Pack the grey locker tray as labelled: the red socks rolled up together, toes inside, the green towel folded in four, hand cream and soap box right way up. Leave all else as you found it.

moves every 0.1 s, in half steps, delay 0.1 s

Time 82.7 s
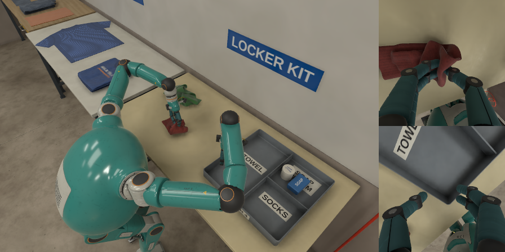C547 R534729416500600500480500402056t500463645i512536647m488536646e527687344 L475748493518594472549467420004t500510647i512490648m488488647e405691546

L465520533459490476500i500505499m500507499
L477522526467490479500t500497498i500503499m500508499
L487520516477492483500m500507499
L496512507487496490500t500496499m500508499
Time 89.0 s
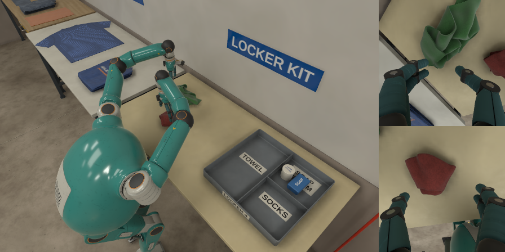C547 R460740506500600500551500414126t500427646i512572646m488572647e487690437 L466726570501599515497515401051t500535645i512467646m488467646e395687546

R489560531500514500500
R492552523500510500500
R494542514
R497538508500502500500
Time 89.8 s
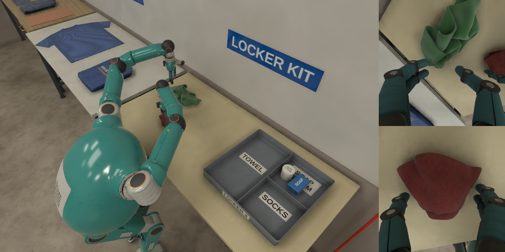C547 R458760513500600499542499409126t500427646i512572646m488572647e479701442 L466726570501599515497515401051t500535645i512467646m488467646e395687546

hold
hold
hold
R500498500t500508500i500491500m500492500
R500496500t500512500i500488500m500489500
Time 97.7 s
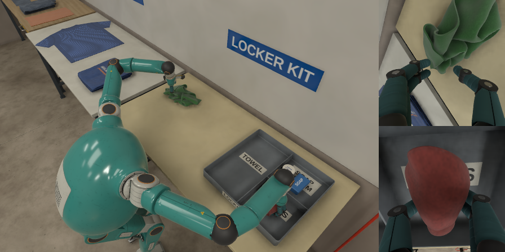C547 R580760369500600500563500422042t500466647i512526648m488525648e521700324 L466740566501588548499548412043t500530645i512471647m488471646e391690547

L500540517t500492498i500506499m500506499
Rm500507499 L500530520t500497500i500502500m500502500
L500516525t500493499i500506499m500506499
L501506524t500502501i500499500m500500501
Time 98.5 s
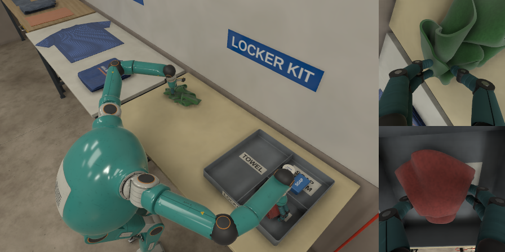C547 R580760369500600500563500422095t500443646i512555646m488555647e521700324 L466749574501588548499548412034t500526645i512475647m488475647e391692547

Rt500495500i500505500m500505500 L500500500t500495500i500505500m500506500
R499500501t500486500i500513500m500513500 L500502508m500505500
R497500503t500486501i500517500m500517500 L500504514t500495500i500505500m500505500
Rm500512500 Lt500495500i500505500m500506500
Rt500494500m500506500 Lt500495500i500505500
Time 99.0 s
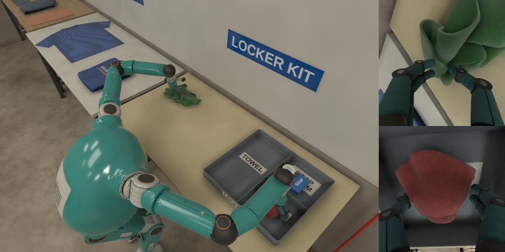C547 R580760369500600500563500423118t500432646i512567647m488567647e521700323 L466749575501588548498548412025t500522645i512479647m488480647e391693547

Lt500495500i500505500m500505500
Lt500495500i500505500m500506500
Lt500495500i500505500m500506500
Lt500495500i500505500m500506500
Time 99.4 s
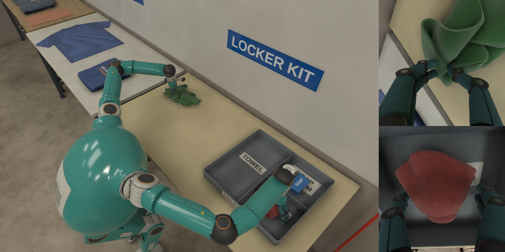C547 R580760369500600500563500423126t500426646i512573646m488573647e521700323 L466750576501588548498548412014t500516645i512485647m488485647e391693547

Lt500495500i500505500m500506500
Lt500495500i500506500m500506500
Lt500495500i500506500m500506500
Lt500495500i500506500m500506500
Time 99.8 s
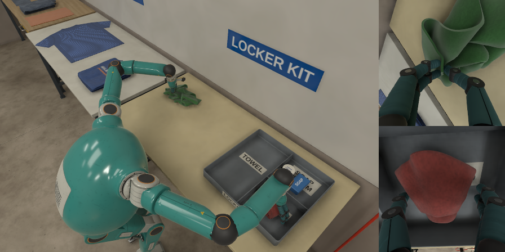C547 R580760369500600500563500422126t500426646i512573646m488573647e521700323 L466750576501588548498548412002t500510646i512490647m488492647e391693547

Lt500494499i500507499m500507499
Lt500498499i500508499
Lt500490496i500509496m500509496
Lt500479489i500517491m500517491
Lt500470482i500523486m500524486
R500494500 L500494500t500469481i500524486m500525486
R500474500e499488501 L500476500
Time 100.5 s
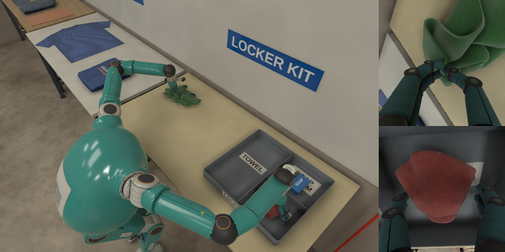C547 R580760369500600500563500422126t500426646i512573646m488573647e521700323 L466750576501588548499548412000t500508646i512494647m488496647e391693547

R500456500e497478503 L500454500
R500454500e500482503 L499436501e499482496
R500464500 L499432501
R500480500 L500442500
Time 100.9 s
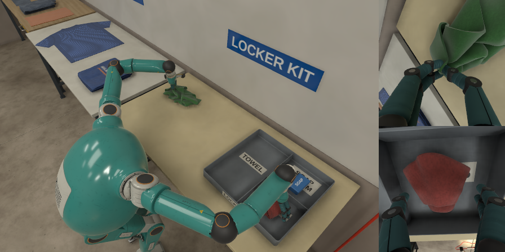C547 R580752370500600500563500422126t500426646i512573646m488573647e521697324 L466741576501588548498548412000t500507645i512495647m488497647e391691547

R500496500 L500466500
L500482500
hold
hold
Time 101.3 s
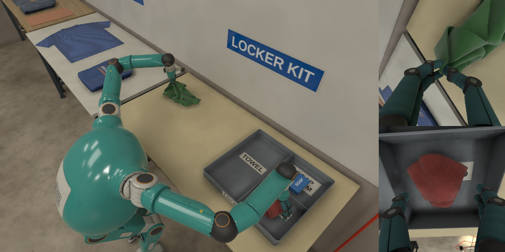C547 R580750370500600500563500422126t500426646i512573646m488573647e521696324 L466732576501588548499548412000t500507645i512495647m488497647e391688546

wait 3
R500496500 L500496500
R500486500e500498500 L500486500e500496500
R500472500501500499500e499490499 L500472500e501488501
R500460500e497476500 L500458500501500499500e500476500
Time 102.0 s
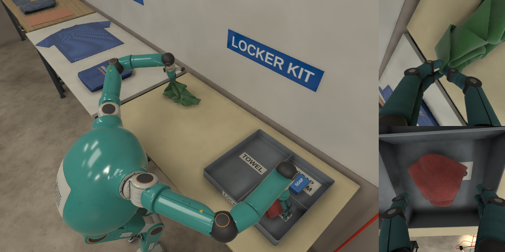C547 R580748370500600500563500423126t500426646i512573646m488573647e521696324 L466731576501588548499548412000t500507645i512495647m488497647e391688546

R499448499e500470503 L500448500e500472500
R499446499500500500500e499468504 L500446500e501470499
R500454500e497466503 L500454500e501470499
R500460500e499466504 L500460500499500499500e500466500
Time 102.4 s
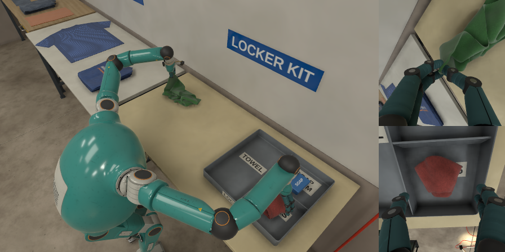C547 R580737370501600501563500422126t500426646i512573646m488573647e521690324 L466720576502587549499549413000t500507645i512495647m488497647e392682546

R500456500e496460504 L500456500e496460496
R500458500501500499500e496462504 L499458499501500499500e499462496
R500456500e493460504 L499456499e500460494
R500450500e493454507 L500450500e499454493
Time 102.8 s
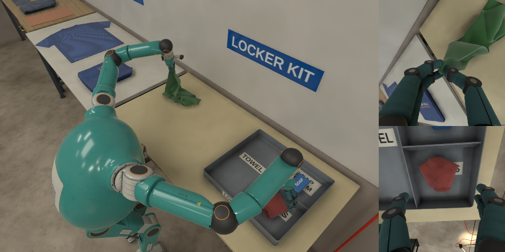C547 R580728369501600501563500422126t500426646i512573646m488573647e520682325 L466711575502587549499549413000t500507645i512495647m488497647e392675545

R500456500e492454509 L500456500e500454492
R500462500e492458509 L500460500e499458490
R500466500e492462509 L500464500e499464490
R499470499e492468511 L500470500e499470490
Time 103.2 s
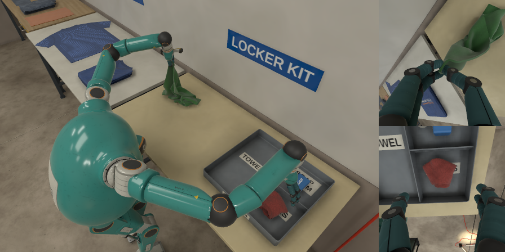C547 R580718370502600501563500423126t500426646i512573646m488573647e518672327 L465700575502587549500549413000t500507645i512495647m488497647e391665544

R500472500e489466517 L500472500e501468487
R500480500499500501500e487466524 L501480499499500501500e503466483
R499498501e490478524 L503498500e506480486
R500516500497500503500e499498516 L504514501497500503500
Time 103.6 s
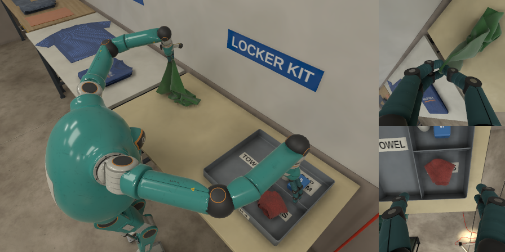C547 R580711369502600501563500423126t500426646i512573646m488573647e516665331 L465694575502587549499549413000t500507645i512495647m488497647e392658541

R501514501 L503512500
hold
hold
L497492500
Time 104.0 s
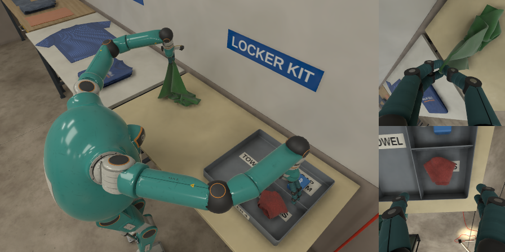C547 R580715370500600500563500423126t500426646i512573646m488573647e516665333 L466697576501588547499547412000t500507645i512495647m488497647e393658540

hold
hold
hold
hold
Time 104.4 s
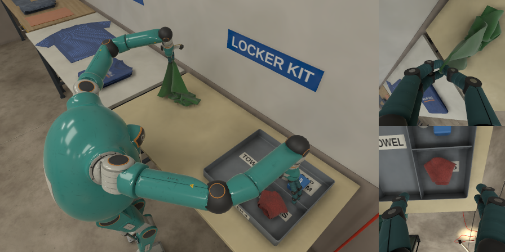C547 R580714370500600500563500423126t500426646i512573646m488573647e516665333 L466696576501588548499548412000t500507645i512495647m488497647e392658540

hold
hold
hold
hold
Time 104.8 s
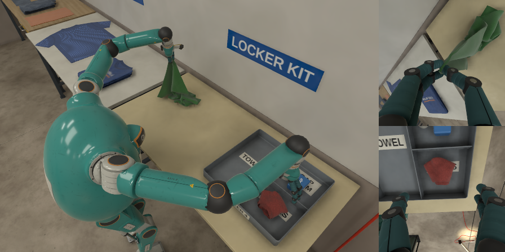C547 R580714370500600500563500423126t500426646i512573646m488573647e516664333 L466696576501588548499548412000t500507645i512495647m488497647e392658540

hold
R492498506t500506500i500493501m500494500 L504482484497498497500
R482500513500502500500t500511499i500487500m500489499 L510462465494496492500
R473500518500504500500t500511499m500489499 L514442446489494486500
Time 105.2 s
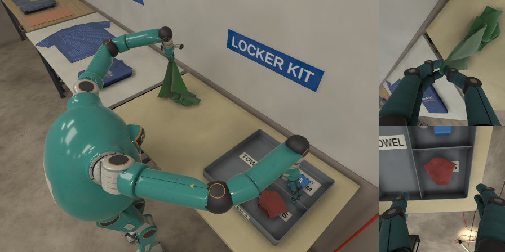C547 R579714370500600500563500423126t500427646i512572647m488572647e515664332 L466695575501588547500547412000t500507645i512495647m488497647e393657540

R466502523500504500500t500509499i500490499m500490499 L517430435484492482500
R460502526500504500500t500507500i500489500m500488500 L518422428483490480500
R460504526501504501500t500506500i500488500m500488500 L518424425483490480500
R462502527501504501500t500506500i500488500m500487500 L520422426483492480500e510462490
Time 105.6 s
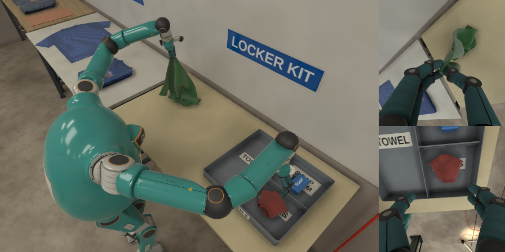C547 R572714375501600500561499421100t500440645i512557646m488557646e514665329 L470681561511592539510538408000t500507645i512495647m488497647e394653539

R462502527500504500500t500506500i500488500m500488500 L520422426483492480500e506450486
R462502527500504500500t500507500i500488500m500488500 L518422428484490479500e504448484
R462502527500504500500t500508500i500495500m500495500 L518422425484490479500t500473483e510456484
R460506526499504501500t500509500i500495500m500495500 L518430425484492482500e513462484
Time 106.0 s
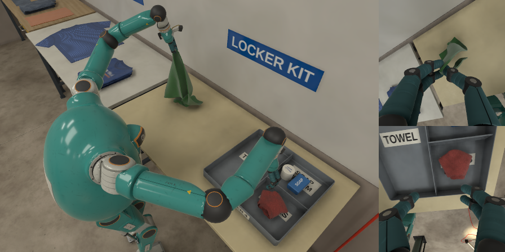C547 R564715381501600500558500419078t500447646i512542647m488542646e513665326 L475664545523593529522524405000t500507645i512495647m488497647e396643536

R462502527501504501500t500510500 L521426422484492482500e516460482
R463502526501504501500t500499500i500499500m500499500 L522432418483492483500e523464480
R463506526500504500500t500506499i500493499m500493499 L524442414484494484500e523460477
R466502526500504500500t500503500i500499500m500499500 L525446409487494487500e523460474
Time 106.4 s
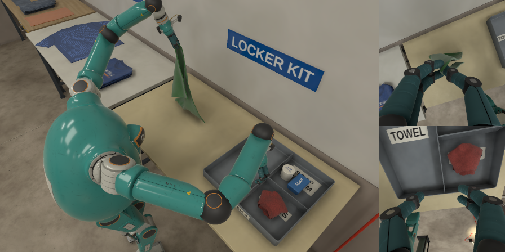C547 R556716386500600500556500417064t500457646i512538647m488538647e513665325 L480649528534592520530509405000t500506645i512495647m488497647e400635533

R468502524500504500500t500505500 L525452407487494490500
R468502524501504501500t500505500i500499500m500498500 L527456405487496490500
R468504524501504501500t500502500i500501500m500501500 L527456405487496490500
R466504523500504500500i500501500 L525456407487496490500
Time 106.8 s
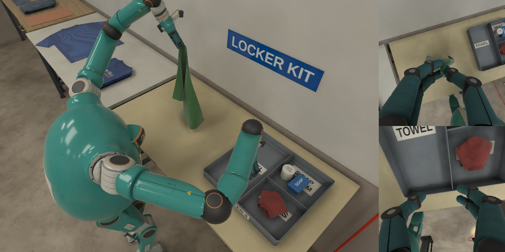C547 R548716392500600500553500415059t500460645i512536646m488536646e513666326 L486638508541590513534498406000t500506645i512495647m488497647e407628527

R466502523 L527456405486496492500
R466502523500504500500 L527456405489496492500
R468502524 L527456405489496492500
R468502524500504500500 L527456405487496490500
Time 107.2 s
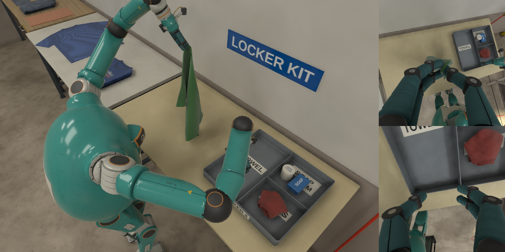C547 R541717397500600500551500414058t500462645i512537646m488537646e514666327 L492629487546588506537487408000t500506645i512495647m488497647e416621518

R466504523 L525458407487494490500
R469504520501504501500 L524460411489494492500
R473502518 L522464421489496492500
R480500514500502500500 L517474443493498493500
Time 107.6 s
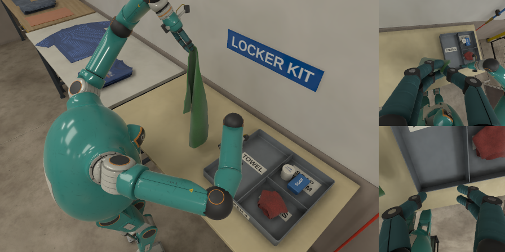C547 R534718402500600500549500413058t500462645i512537646m488537646e515667330 L498620467552586501540477411000t500506645i512495647m488497647e425615506

R487500510 L510484467496500496500
L503494486497500497500
hold
hold
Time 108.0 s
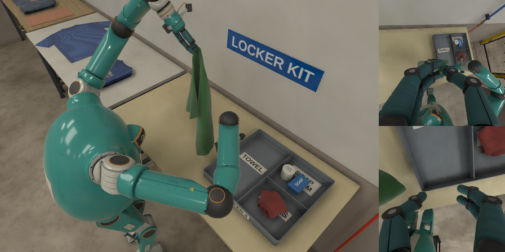C547 R531718404500600500548500412058t500462645i512537646m488537646e515667331 L501616458555584498539472412000t500506645i512495647m488497647e427613500

hold
hold
hold
hold
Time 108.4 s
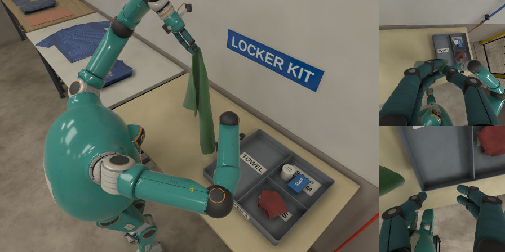C547 R531718404500600500548500412058t500462645i512537646m488537646e515667331 L501616458555584498539472412000t500506645i512495647m488497647e427613501

L500498500
hold
hold
L500500500
